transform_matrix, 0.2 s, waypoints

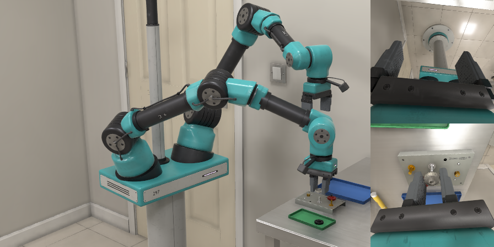R 758 47 919, -1 0 -100, -97 -24 1, 27. L 610 219 1121, 0 0 -100, 0 -100 0, 94. Camera 1802 -1406 1653, -73 62 -28, 65 76 -3
right matrix: 0.240 -0.971 -0.007 0.758 -0.971 -0.240 -0.001 0.047 0.000 0.007 -1.000 0.919; gripper: 0.027
left matrix: 1.000 0.000 0.001 0.610 0.000 -1.000 -0.001 0.219 0.001 0.001 -1.000 1.121; gripper: 0.094

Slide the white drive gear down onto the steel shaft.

right matrix: 0.232 -0.973 -0.007 0.758 -0.973 -0.232 -0.001 0.048 0.000 0.007 -1.000 0.914; gripper: 0.000
